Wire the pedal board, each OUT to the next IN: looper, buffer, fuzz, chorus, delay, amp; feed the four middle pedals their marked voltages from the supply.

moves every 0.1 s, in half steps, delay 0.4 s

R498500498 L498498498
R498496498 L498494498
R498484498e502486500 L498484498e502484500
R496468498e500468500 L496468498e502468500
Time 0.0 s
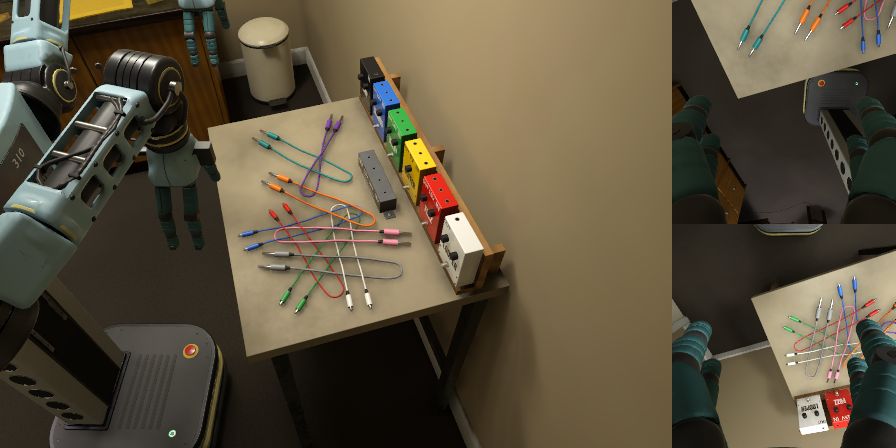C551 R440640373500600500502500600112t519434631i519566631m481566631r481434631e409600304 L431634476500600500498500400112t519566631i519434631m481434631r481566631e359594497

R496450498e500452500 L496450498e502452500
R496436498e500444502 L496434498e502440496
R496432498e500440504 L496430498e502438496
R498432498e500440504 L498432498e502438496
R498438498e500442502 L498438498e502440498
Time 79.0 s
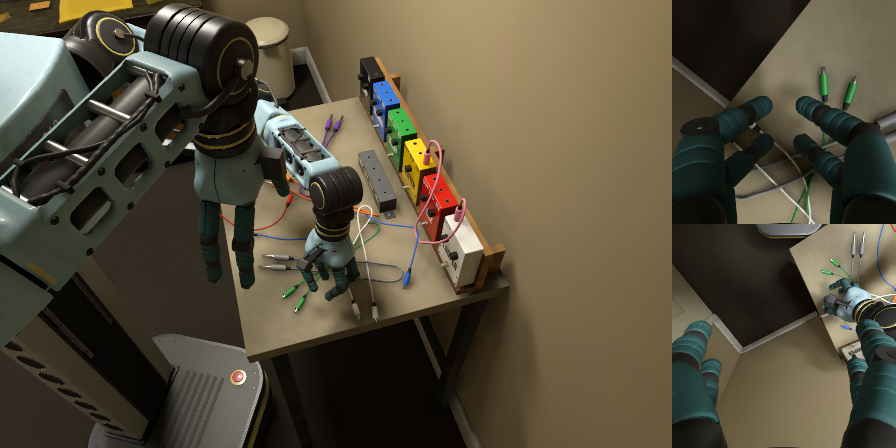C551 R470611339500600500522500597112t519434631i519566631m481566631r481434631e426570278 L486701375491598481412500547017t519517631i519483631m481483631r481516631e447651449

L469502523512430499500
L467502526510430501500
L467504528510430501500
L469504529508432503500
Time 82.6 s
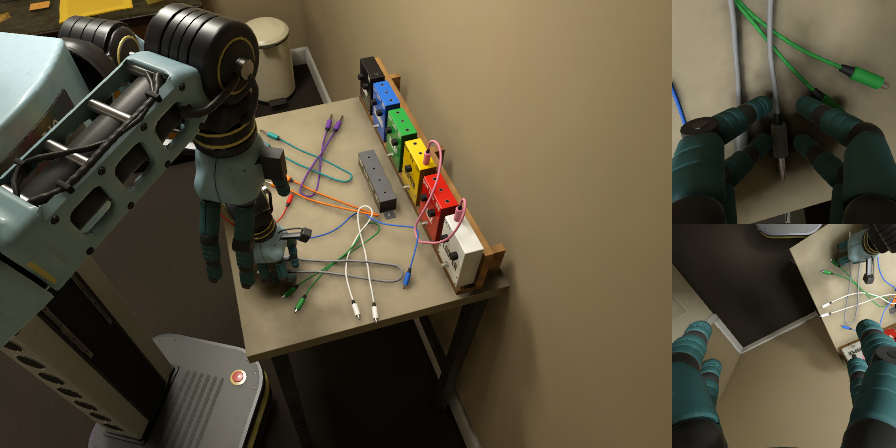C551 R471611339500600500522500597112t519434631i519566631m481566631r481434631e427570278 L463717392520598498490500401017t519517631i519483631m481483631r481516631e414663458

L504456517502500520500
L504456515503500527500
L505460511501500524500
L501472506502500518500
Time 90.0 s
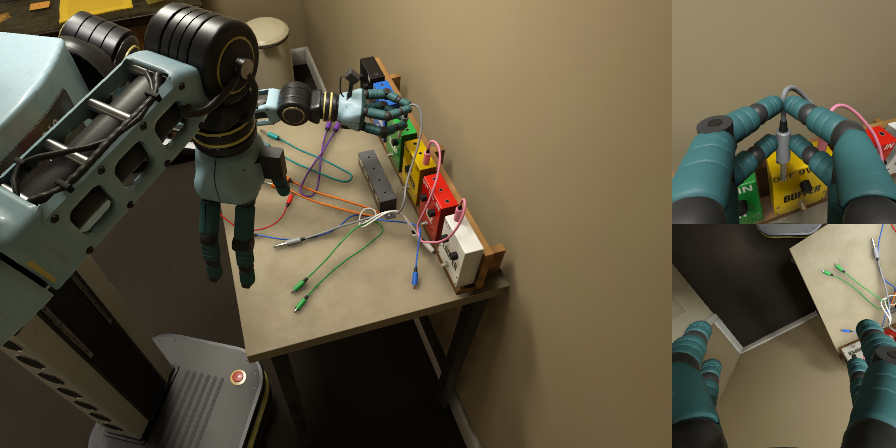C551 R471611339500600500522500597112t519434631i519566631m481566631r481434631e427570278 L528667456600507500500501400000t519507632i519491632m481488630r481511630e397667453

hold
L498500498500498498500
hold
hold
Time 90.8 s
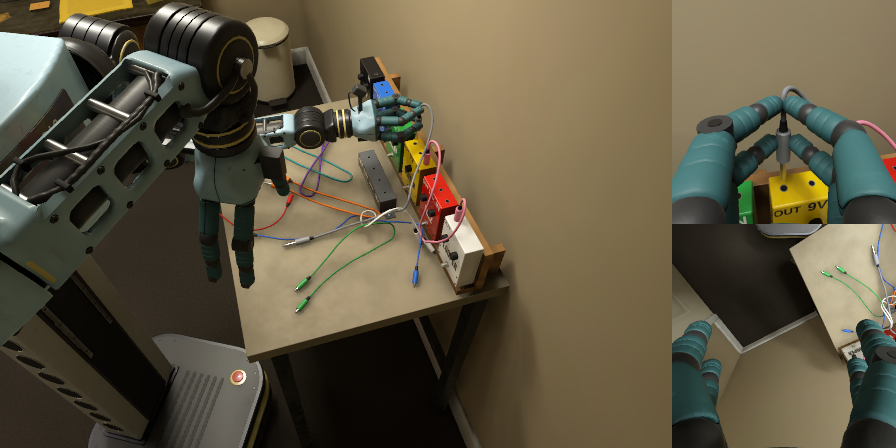C551 R471611339500600500522500597112t519434631i519566631m481566631r481434631e426570278 L533669456600495508508501400000t519507632i519492632m481488630r481511630e402671443

L494512497t500474484i500537474m500532480r500468479
L494518497t500473483i500538473m500533479r500467478
L496518498
L498522498
L498524498
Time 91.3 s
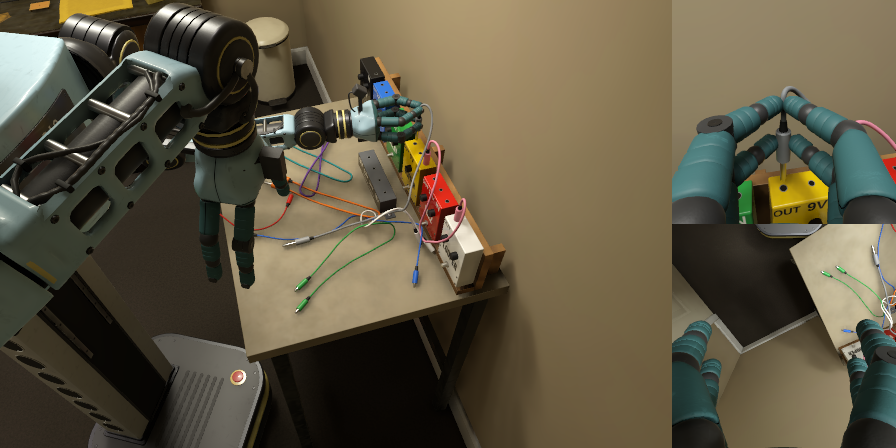C551 R471611339500600500522500597112t519434631i519566631m481566631r481434631e426570278 L533670455600495508508501400000t519507632i519492632m481488630r481511630e402671443

L498528500
L500528500
L500530500
L502530498
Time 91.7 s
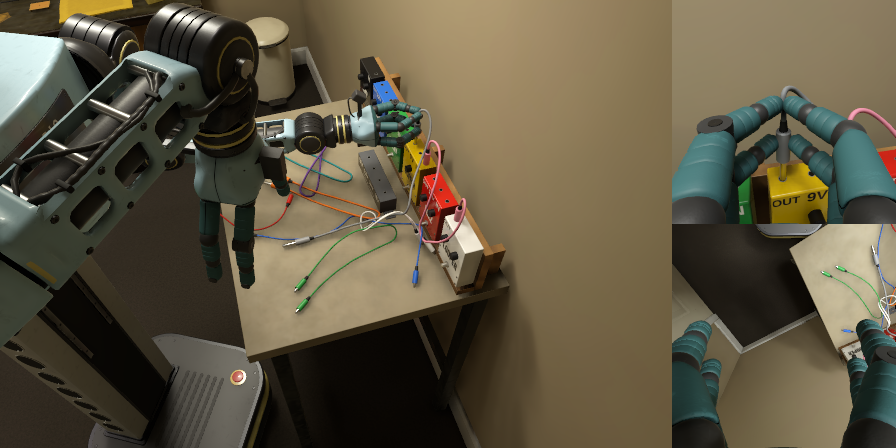C551 R471611339500600500522500597112t519434631i519566631m481566631r481434631e426570278 L533673455600495508508501400000t519507632i519492632m481488630r481511630e402671443

L502528498
L502526500
L504522500
L504520500
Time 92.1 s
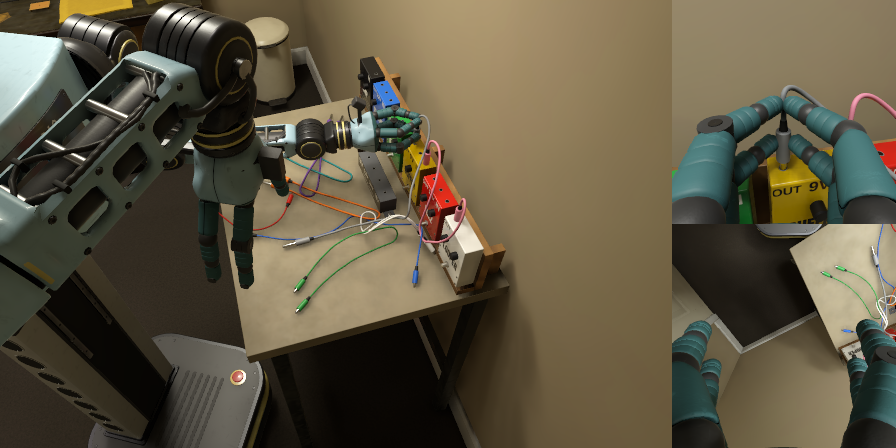C551 R470610339500600500522500597112t519434631i519566631m481566631r481434631e427570278 L533677455600494508508501400000t519507632i519492632m481488630r481511630e402671443

hold
hold
hold
hold
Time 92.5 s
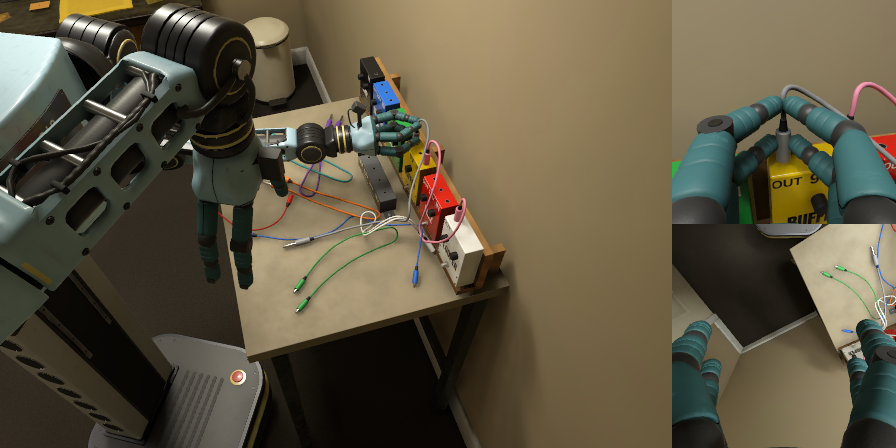C551 R470610338500600500522500597112t519434631i519566631m481566631r481434631e427570278 L533679455600494508508501400000t519507632i519492632m481488630r481511630e403671443

L500508498
L498502500
L498498500
L498496498
L498496498
hold
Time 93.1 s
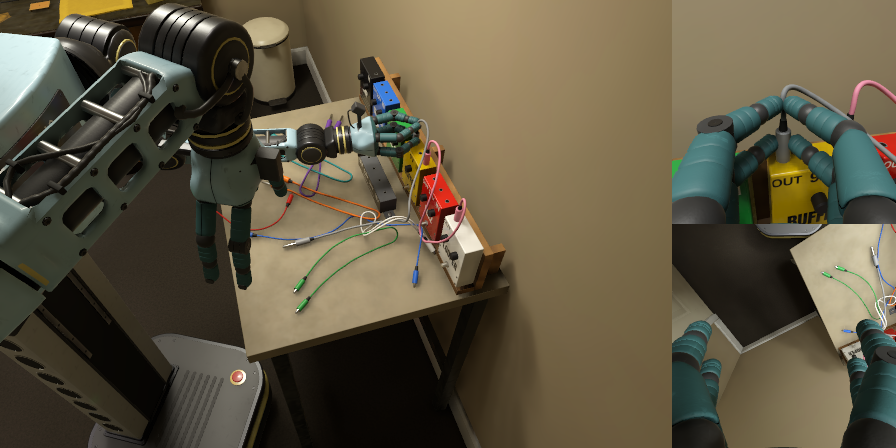C551 R470610338500600500522500597112t519434631i519566631m481566631r481434631e427570278 L533679455600494508508501400000t519507632i519492632m481488630r481511630e403671443

hold
hold
Lt500476485i500534476m500530481r500470481
L498498500t500490493i500518489m500517492r500484492
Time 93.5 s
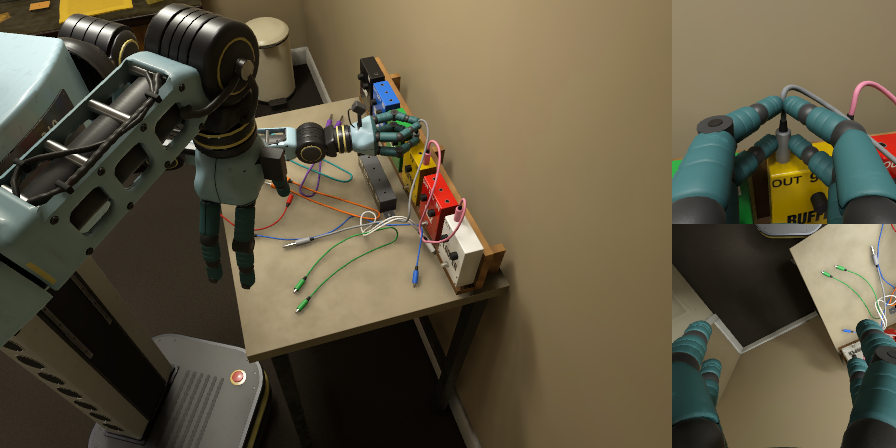C551 R471611339500600500522500597112t519434631i519566631m481566631r481434631e427570278 L533679455600495508508501400000t519507632i519492632m481488630r481511630e402671443

Lt500506498i500497497m500499499r500501499
Lt500512500i500489500m500493501r500508501
Lt500513500i500487500m500492501r500508501
Lt500509501i500490501m500493501r500508501
Lt500503500i500496500m500497500r500503500
Lt500499500
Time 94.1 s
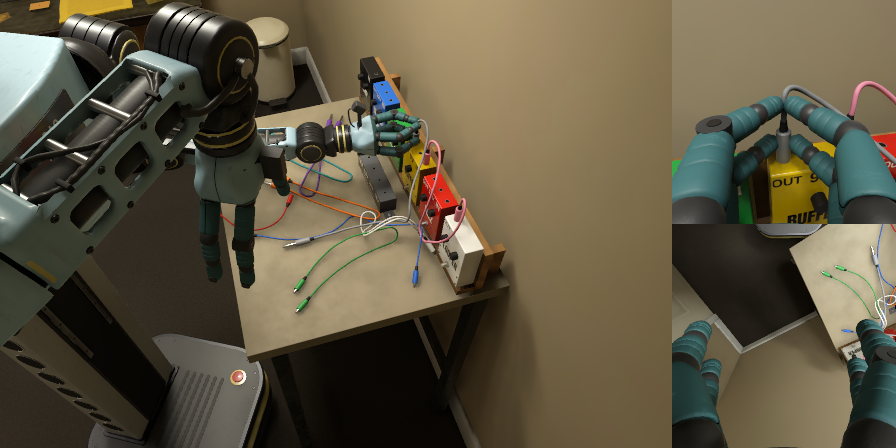C551 R471611339500600500522500597112t519434631i519566631m481566631r481434631e426570278 L533679455600495508508501400002t519510630i519491630m481487630r481513630e402671443

Lt500499500m500501500r500499500
hold
hold
L474490495500504504500
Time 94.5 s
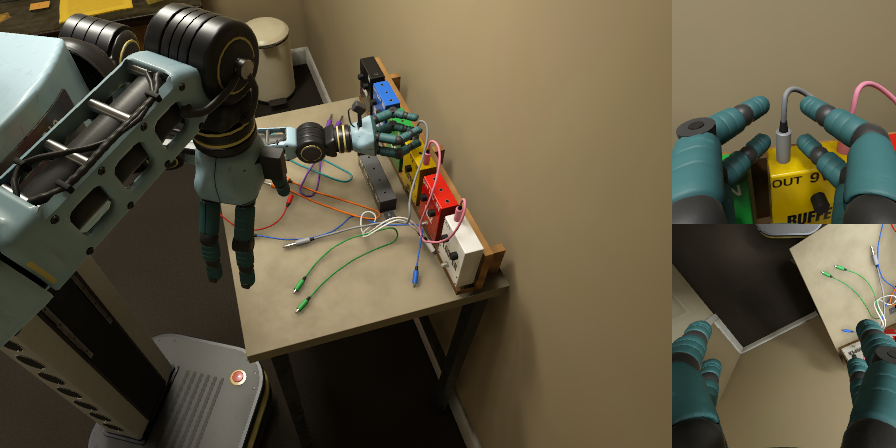C551 R471611339500600500522500597112t519434631i519566631m481566631r481434631e427570278 L533679456600495508508501400022t519519631i519481631m481481631r481519631e402671443

L453482491499506508500
L443476490500514518500
L445474486499522526500t500506500i500494500m500494500r500506500
L452478481500528534500
L459482473502530540500
L462486464503528545500i500498500e490426608
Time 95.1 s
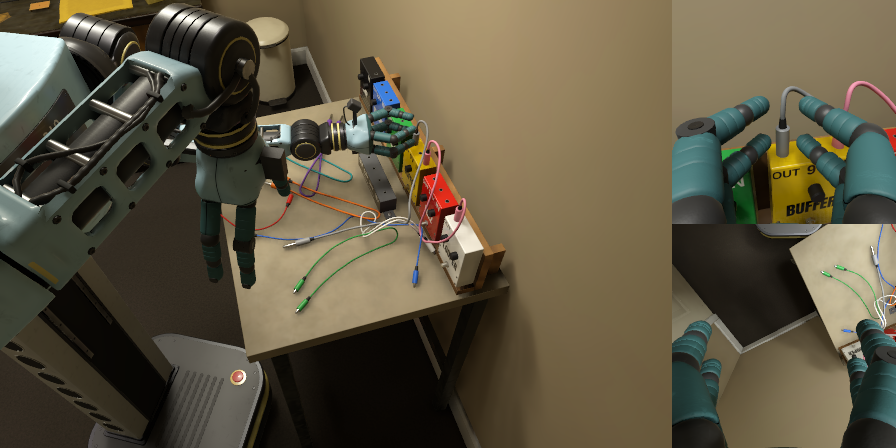C551 R471611339500600500522500597112t519434631i519566631m481566631r481434631e426570278 L528677455600500505505500400022t519519631i519481631m481481631r481519631e396670446

L465488454505522549500e504434589
L466494444506514551500e516458556
L469498438508506551500
L473504433506494551500
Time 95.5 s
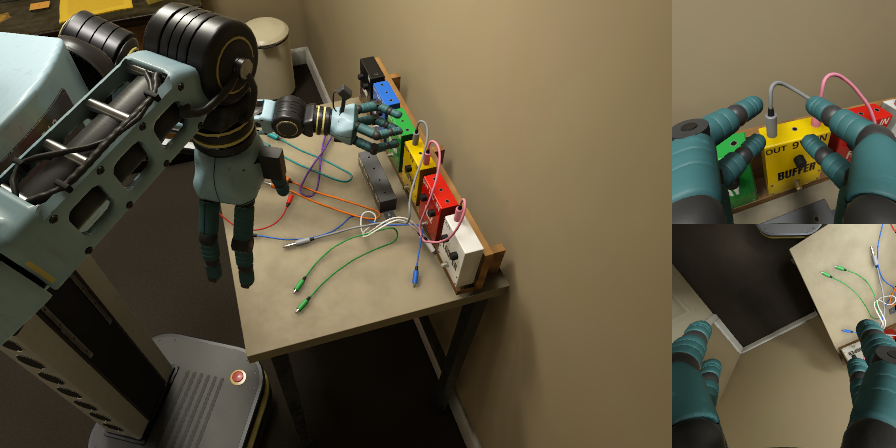C551 R470611339500600500522500597112t519434631i519566631m481566631r481434631e427570278 L521675451598520490490500400034t519525631i519475631m481475631r481525631e391661462

L480508431507486549500
L484514428505476547500
L486518426503472545500
L489522422502466540500e585538439
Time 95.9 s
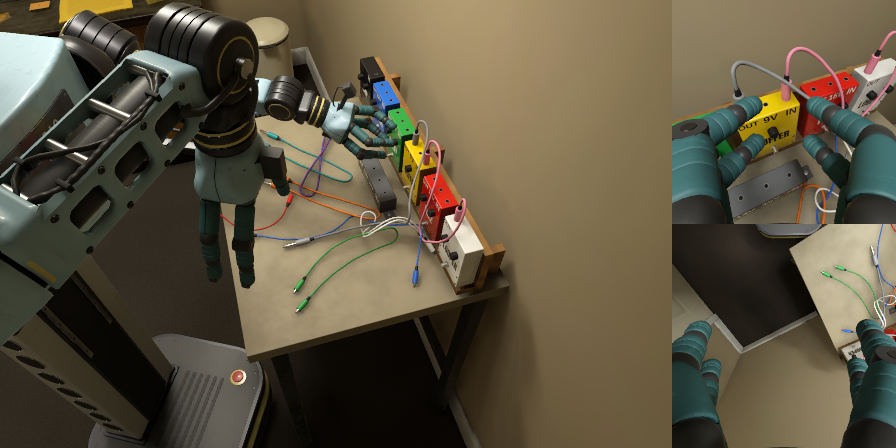C551 R470611339500600500522500597112t519434631i519566631m481566631r481434631e427570278 L516675442588546487485500401034t519525631i519475631m481475631r481525631e394657468

L489530418500464538500e586536429
L486542412498462536500e580536416
L484550408496462534500e569534407
L481552415495468528500e550526415
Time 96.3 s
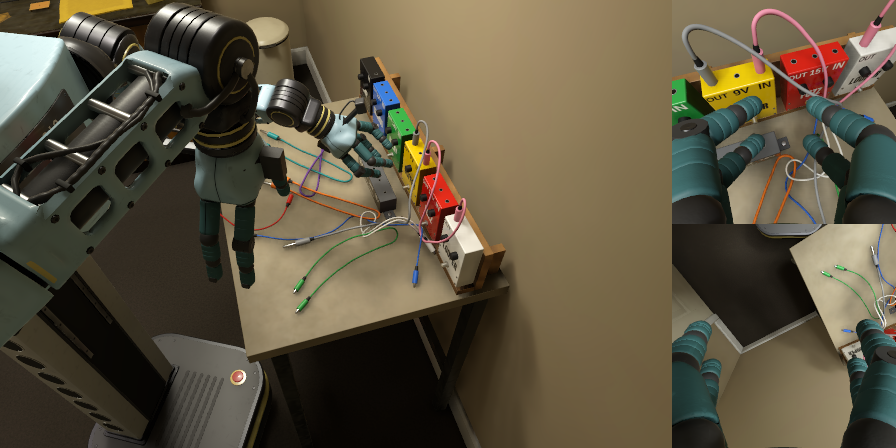C551 R471611339500600500522500597112t519434631i519566631m481566631r481434631e427570278 L514679431575566499499500400034t519525631i519475631m481475631r481525631e405663460

L480546431496476522500
L483532456496484514500
hold
hold
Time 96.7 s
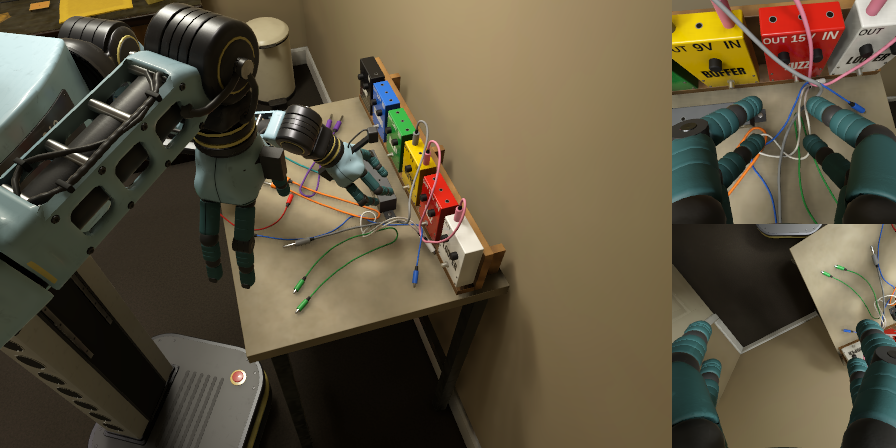C551 R471611339500600500522500597112t519434631i519566631m481566631r481434631e426570278 L512687418560579512520500402034t519525631i519475631m481475631r481525631e416668447

hold
hold
hold
L508522503496500514500t500498500i500503500m500503500r500497500
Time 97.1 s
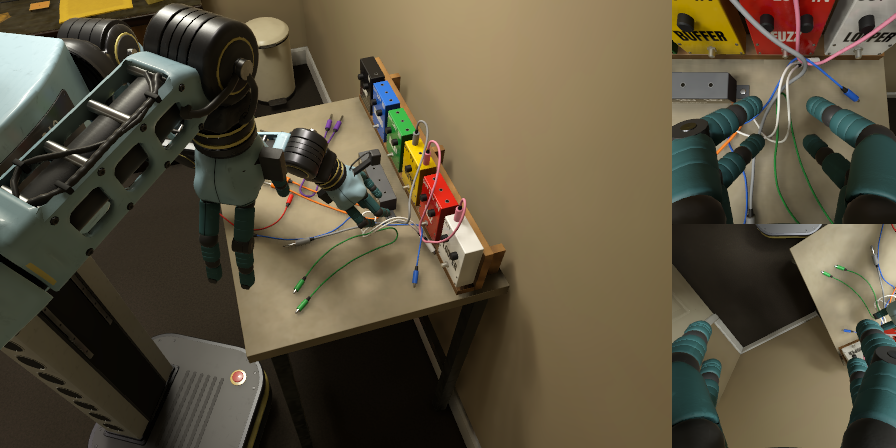C551 R470611339500600500522500597112t519434631i519566631m481566631r481434631e426570278 L510691412555583515527500404034t519525631i519475631m481475631r481525631e418670442

L515544506493500527500t500494499i500508498m500508498r500491498
L521562506492500535500t500498500i500503500m500503500r500497500
L523564507490500535500t500494499i500508498m500509498r500492498
L517556506493500525500t500501501i500498501m500498501r500502501
L512542503
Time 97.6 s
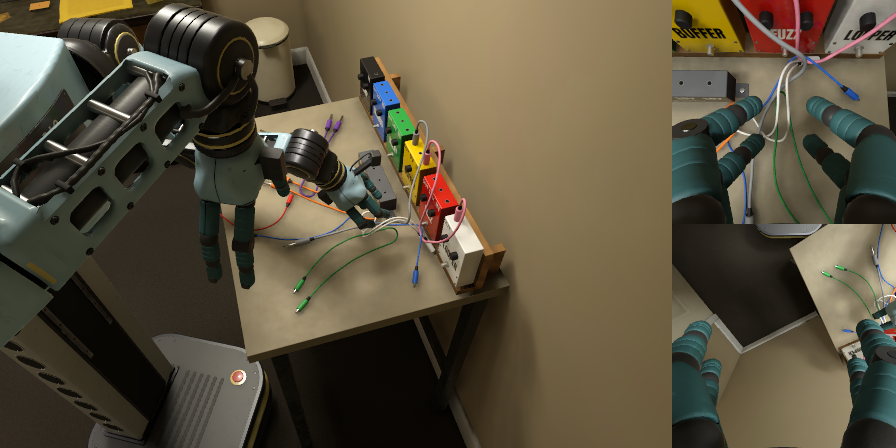C551 R470611339500600500522500597112t519434631i519566631m481566631r481434631e426570278 L510693412552585514527500404032t519524631i519476631m481476631r481524631e420670441

L504526502
L502516500t500501500
L500508500
hold
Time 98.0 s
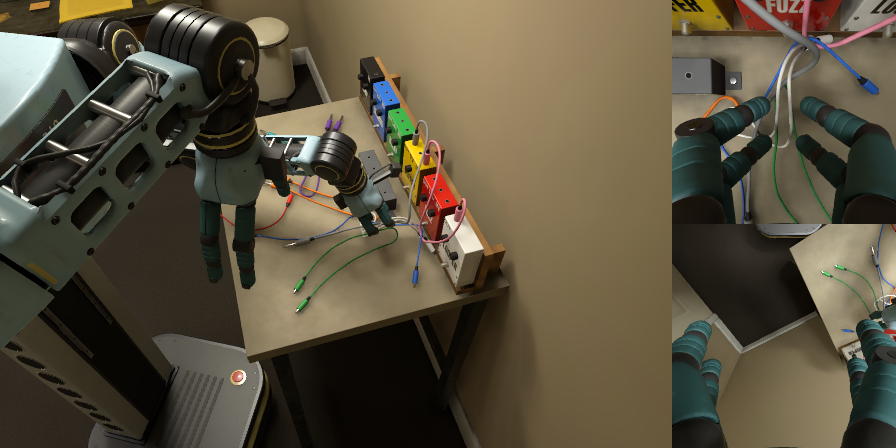C551 R471611339500600500522500597112t519434631i519566631m481566631r481434631e426570278 L514703413536593510527500404023t519521631i519481630m481481630r481519630e425669437

hold
Lt500495500i500505500m500505500r500495500
hold
Lt500495500i500505500m500505500r500495500
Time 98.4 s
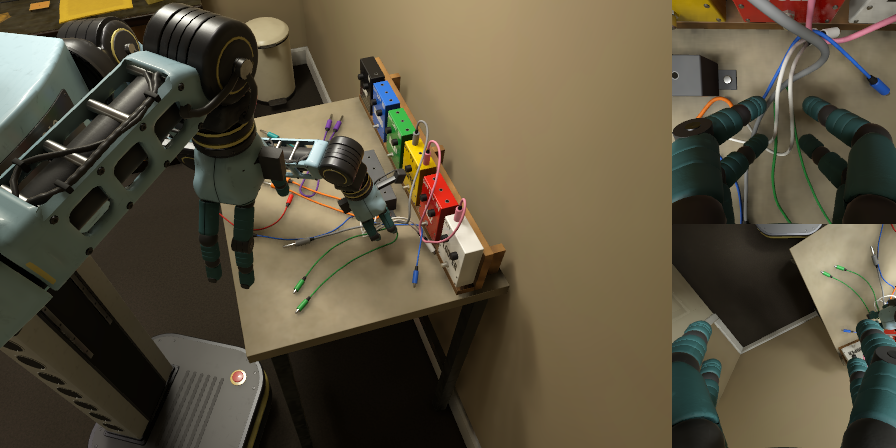C551 R470611339500600500522500597112t519434631i519566631m481566631r481434631e426570278 L514706414535593510527500404028t519522631i519478631m481478631r481521631e426669437

Lt500495500i500505500m500505500r500495500
Lt500495500i500505500m500505500r500495500
Lt500495500i500505500m500505500r500495500
Lt500495500i500505500m500505500r500495500
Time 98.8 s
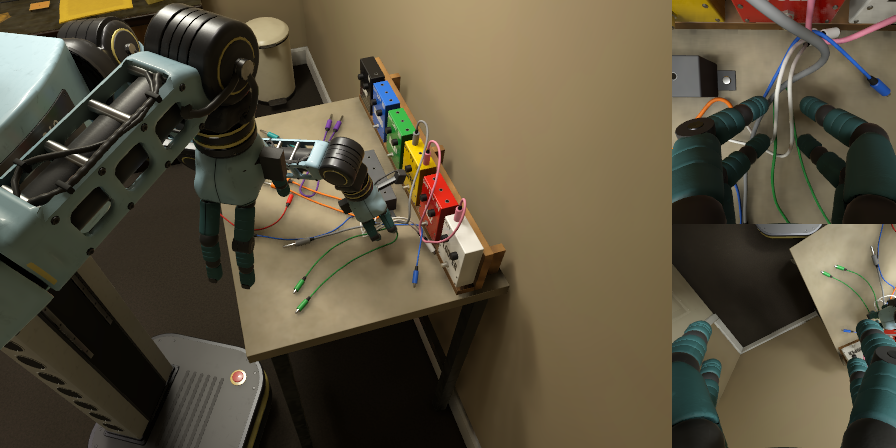C551 R471611339500600500522500597112t519434631i519566631m481566631r481434631e426570278 L514706414535593510527500404020t519518631i519482631m481482631r481518631e426669437

Lt500495500i500505500m500505500r500495500
Lt500495500i500505500m500505500r500495500
Lt500495500i500505500m500505500r500495500
Lt500494500i500505500m500505500r500495500
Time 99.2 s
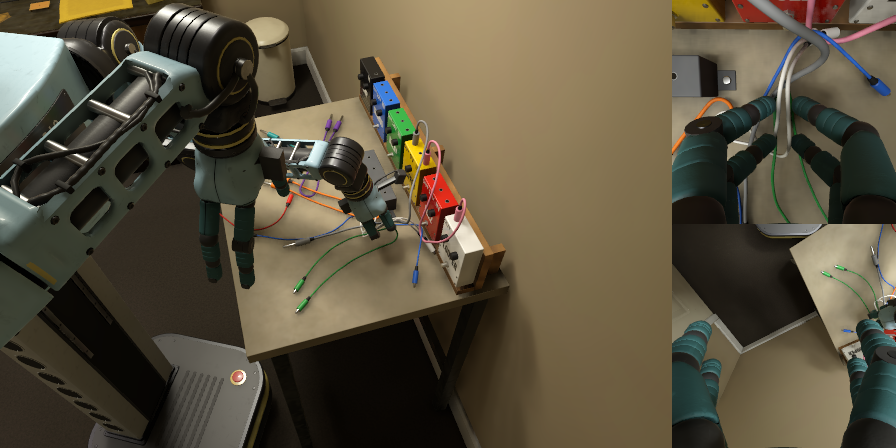C551 R471611339500600500522500597112t519434631i519566631m481566631r481434631e426570278 L514706414535593510527500404009t519512631i519487631m481487631r481513631e426669437

Lt500494500i500506500m500505500r500495500
Lt500493499i500507499m500506499r500494499
Lt500497498i500503498m500507499r500493499
Lt500493497i500509496m500507497r500493497
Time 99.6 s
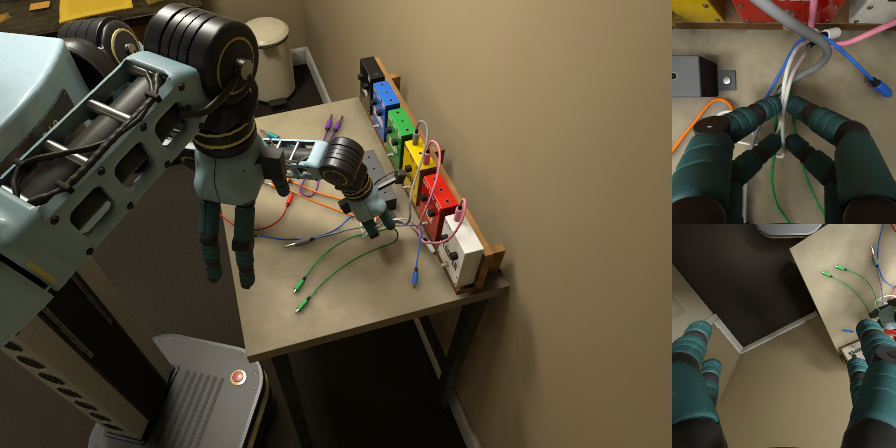C551 R471611339500600500522500597112t519434631i519566631m481566631r481434631e426570278 L514706414535593510527500404000t519508632i519491632m481492631r481508631e426669437

Lt500488494i500515493m500514493r500486493
Lt500485493i500521490m500519490r500481490
Lt500484492i500522489m500519489r500481489
Lt500485493m500519490r500481490
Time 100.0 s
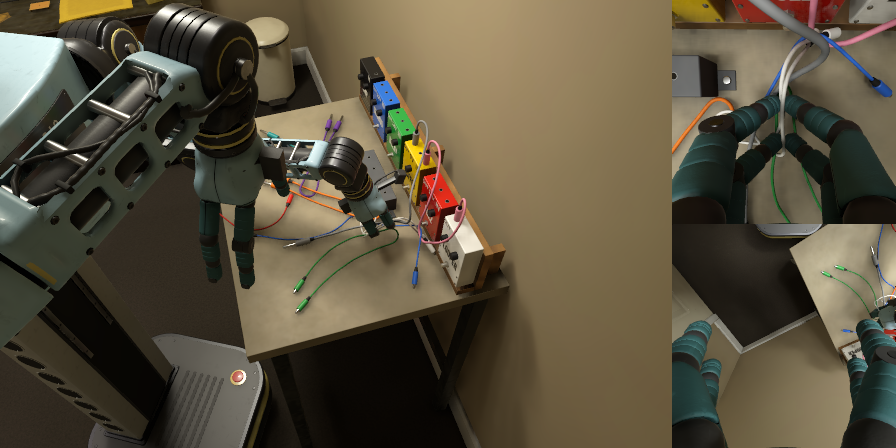C551 R471611339500600500522500597112t519434631i519566631m481566631r481434631e426570278 L514706414535593510527500404000t519507633i519491633m481493633r481507633e426669437

hold
hold
L484496496t500480489i500529483m500526484r500474484
L469492492t500476486i500534478m500531479r500469479
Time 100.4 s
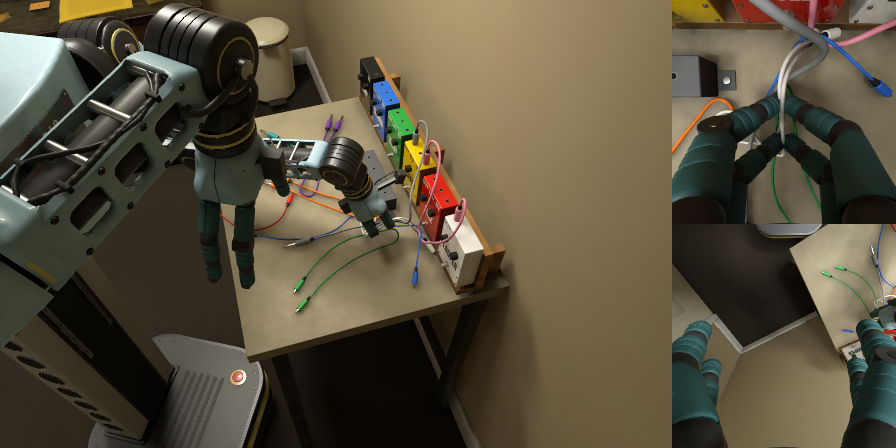C551 R471611339500600500522500597112t519434631i519566631m481566631r481434631e426570278 L514706414535593510527500404000t519506632i519491632m481494632r481506632e426669437

L445486486t500476485i500535477m500532478r500468478e468508513
L424482481
L406478477500500502500
L396476472
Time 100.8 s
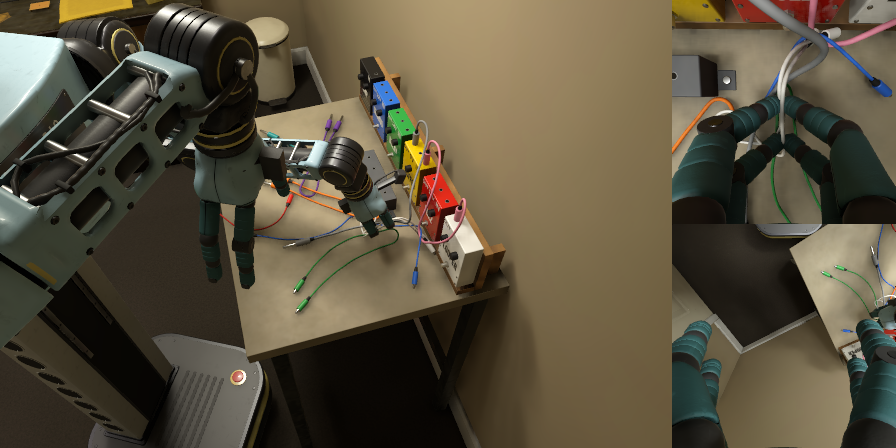C551 R471611339500600500522500597112t519434631i519566631m481566631r481434631e426570278 L513706413535593510527500404000t518505632i519492632m481494632r481505632e424669437

L391476470
L391480468
L401484469e441504509
L419488473
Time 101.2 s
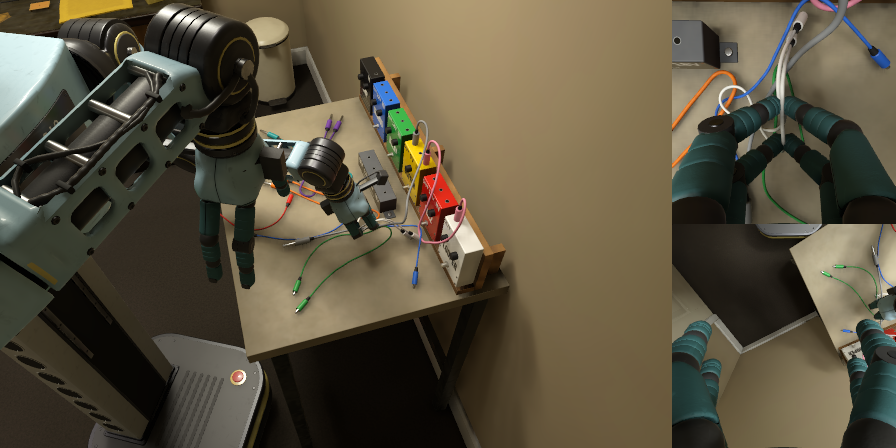C551 R470611339500600500522500597112t519434631i519566631m481566631r481434631e426570278 L502703410535593510527500404000t518505632i519492632m481495632r481505632e415671440

L444492482
hold
hold
hold
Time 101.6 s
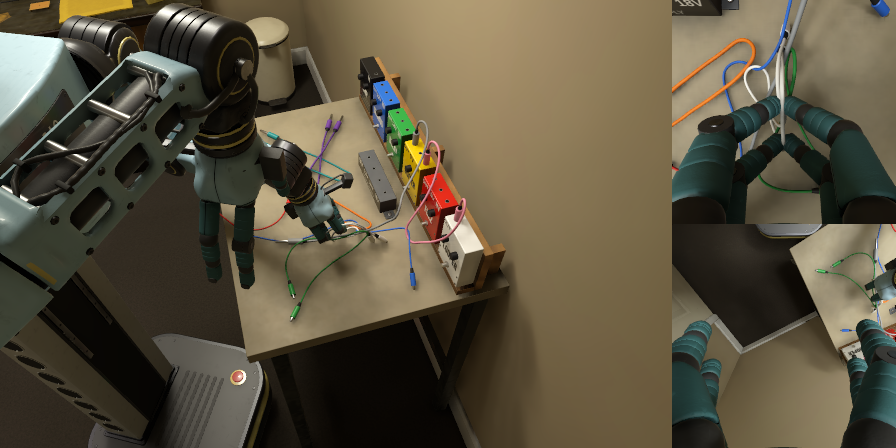C551 R470611339500600500522500597112t519434631i519566631m481566631r481434631e427570278 L486700405535593510527500404000t518505632i519492632m481495632r481505632e405672441

hold
hold
hold
hold
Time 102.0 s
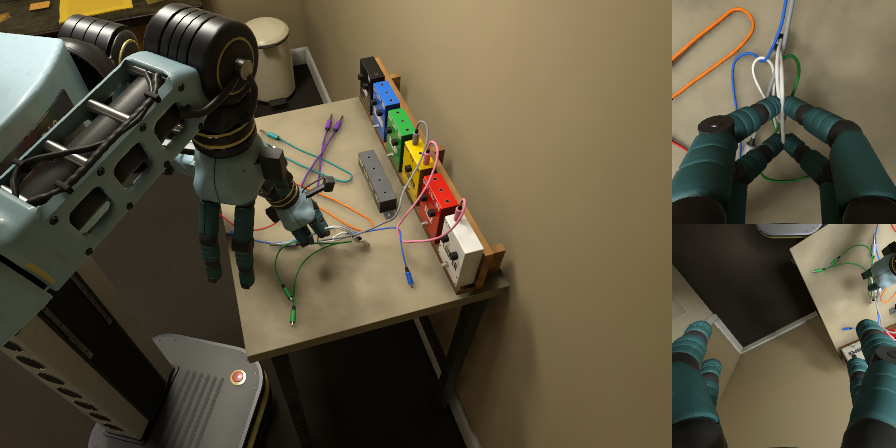C551 R471611339500600500522500597112t519434631i519566631m481566631r481434631e427570278 L481699404534593510527500404000t518505632i519492632m481495632r481505632e403672441

hold
hold
hold
hold
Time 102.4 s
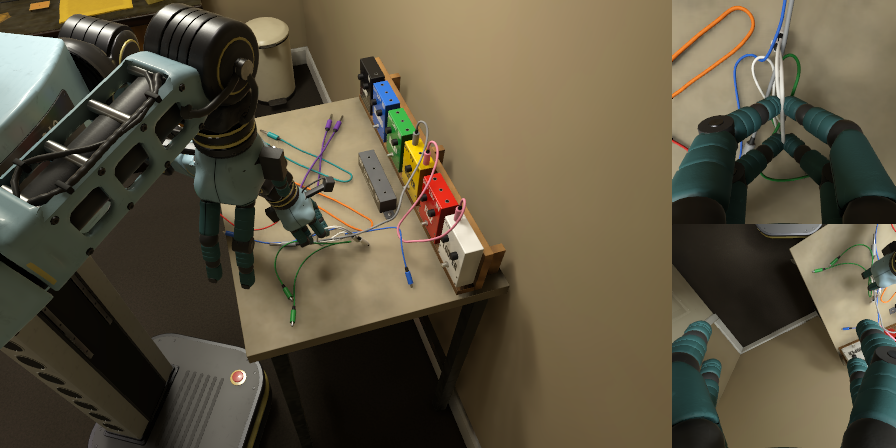C551 R470611339500600500522500597112t519434631i519566631m481566631r481434631e426570278 L481699404534594510527500404000t518505632i519492632m481495632r481505632e403672441

hold
L492490497500500496500
L486478496501500492500
L481462492503502488500
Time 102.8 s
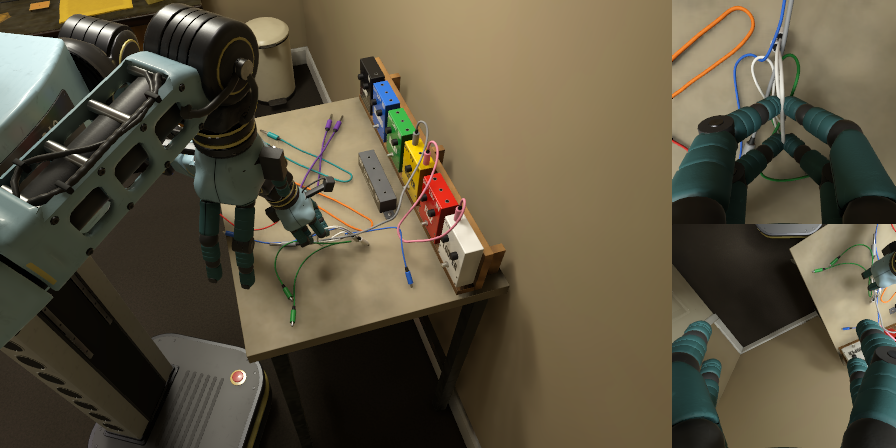C551 R471611339500600500522500597112t519434631i519566631m481566631r481434631e426570278 L481699404534594510527500404000t518505632i519492632m481495632r481505632e403672441

L477450489503506488500
L478442483503512488500
L480442478503518488500
L487448468503526490500
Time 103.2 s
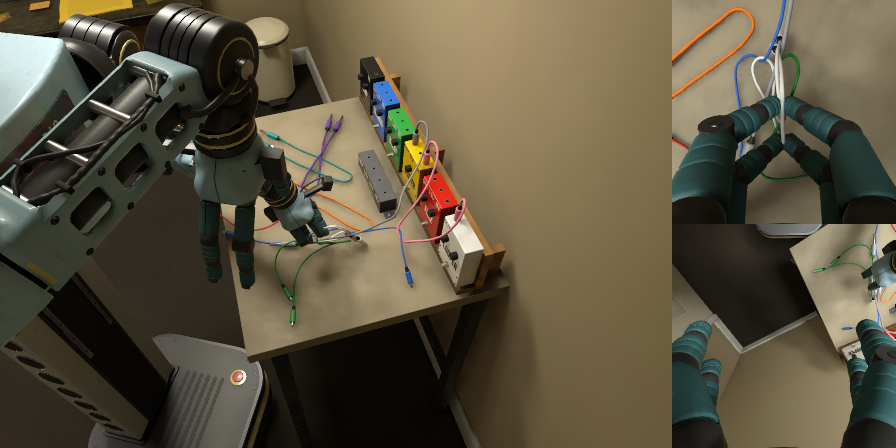C551 R471611339500600500522500597112t519434631i519566631m481566631r481434631e426570278 L480697404536593510527500404000t518505632i519492632m481495632r481505632e402672441

L492458463501530494500e525498507
L497472470500526496500e524498505
Le516498504
hold
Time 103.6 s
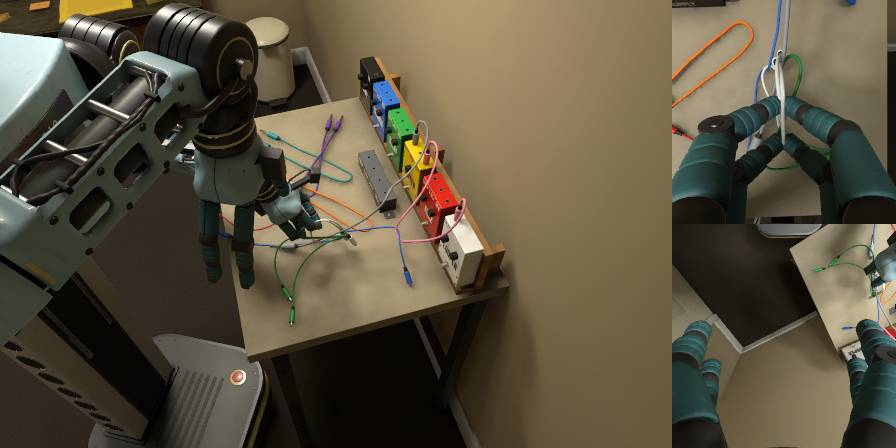C551 R470611339500600500522500597112t519434631i519566631m481566631r481434631e427570278 L477689401543590509520500402000t518505632i519492632m481495632r481505632e402672442

hold
hold
hold
hold
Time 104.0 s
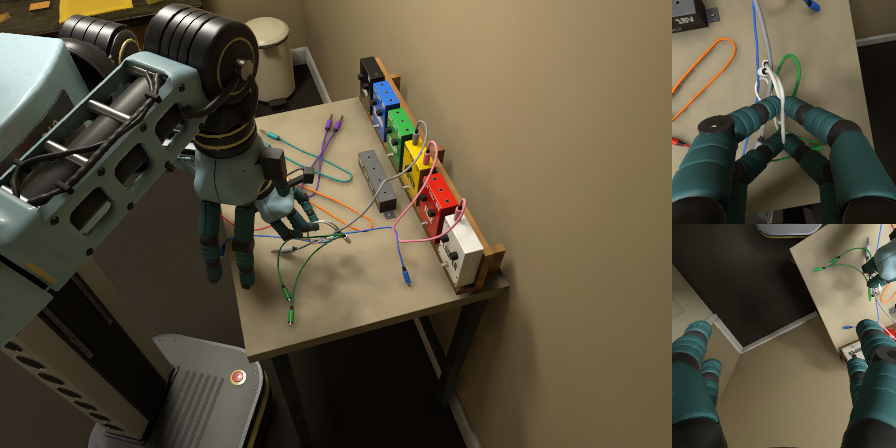C551 R471611339500600500522500597112t519434631i519566631m481566631r481434631e427570278 L477684396546589504508500400000t518505632i519492632m481495632r481505632e405671443

hold
hold
L498500498501492490500
L498502496502486480500
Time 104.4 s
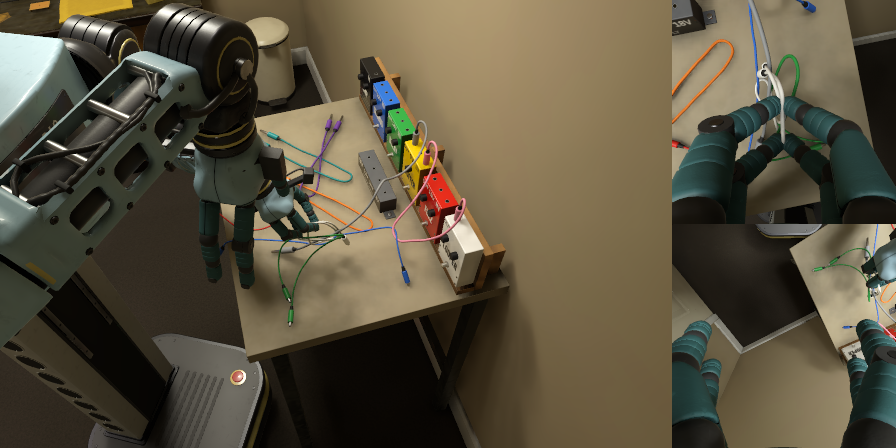C551 R470611339500600500522500597112t519434631i519566631m481566631r481434631e426570278 L477684396546589503507500400000t518505632i519492632m481495632r481505632e405671443

L499506492503478470500
L499508490504476464500
L501508488506474460500
L501508488509474459500e469502486
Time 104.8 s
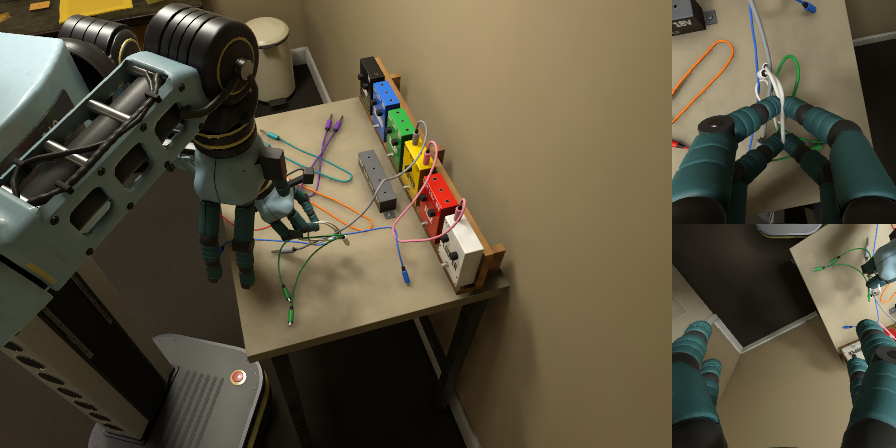C551 R471611339500600500522500597112t519434631i519566631m481566631r481434631e427570278 L477684396548588504509500400000t518505632i519492632m481495632r481505632e404671443

L501508488511474457500e465506472
L502510486513474457500e470506466
L502510484515474459500e482508464
L502510484515474459500e496508463
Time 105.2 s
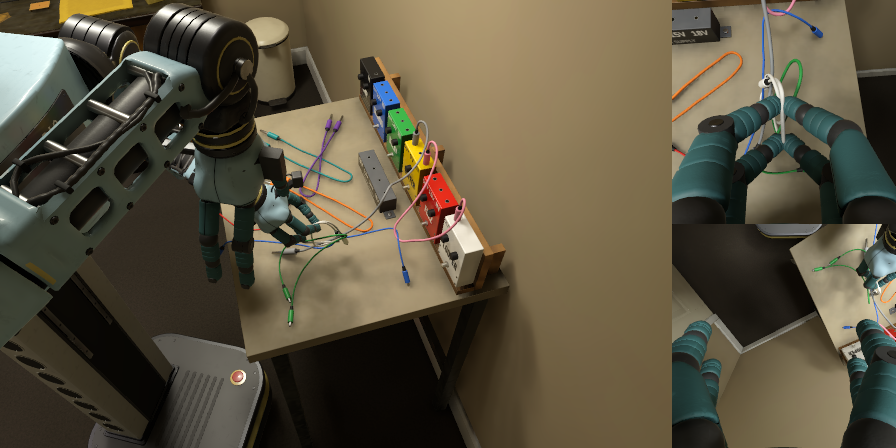C551 R470611339500600500522500597112t519434631i519566631m481566631r481434631e427570278 L478686395562577514522500403000t518505632i519492632m481495632r481505632e399671443

L502510484517474460500e502508460
L504510484517474460500e500508450
L504510484518474462500e489506438
L502510484518476466500e470502424
